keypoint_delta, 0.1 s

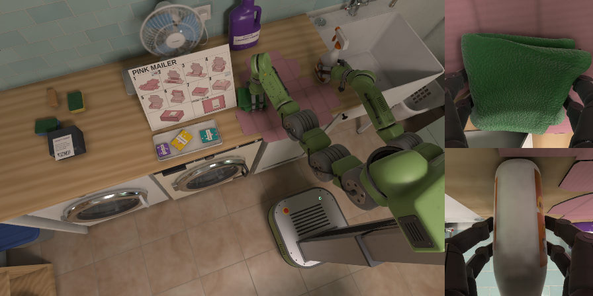R 535 1047 847, -28 57 77, -94 0 -33, 54, tips 18 -34 147, 18 36 147, -18 35 147, -18 -33 147. L 173 1106 699, 0 100 0, 21 0 -98, 119, tips 18 68 146, 18 -67 146, -18 -64 147, -18 67 146. Base. Camera 2021, 2 93 36, 100 -2 0

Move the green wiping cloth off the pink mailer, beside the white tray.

R501500501485501495515501505t500506498i500486497m500486497r500513497 L500503500497501517504500483t500497500i500504501m500500500r500497501 B500500500
